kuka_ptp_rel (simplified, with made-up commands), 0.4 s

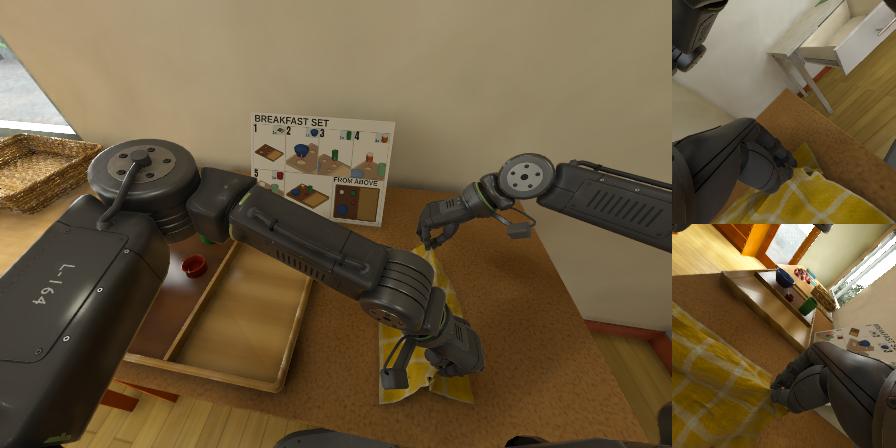R joints 98 75 -99 116 113 -56 -39, 436 -233 116, 1 1 -100, 30 95 2, 0, tips 13 32 105, 19 40 105, 3 37 105, -11 38 102, -23 39 91. L joints 98 -2 -101 118 81 -39 17, 221 -182 87, 0 -2 -100, 31 95 -2, 0, tips 10 -34 102, 18 -40 105, 3 -44 104, -11 -38 102, -23 -40 92. Torso joints 613. Base. Camera 133 -11 505, 70 -7 -71, -10 -99 0

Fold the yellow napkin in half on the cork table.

R: PTP_REL {A1 3.53, A2 3.68, A3 2.64, A4 -0.92, A5 3.22, A6 -6.21, A7 -1.00}
L: PTP_REL {A1 -1.84, A2 -3.46, A3 7.45, A4 -4.34, A5 4.10, A6 -7.56, A7 -3.13}
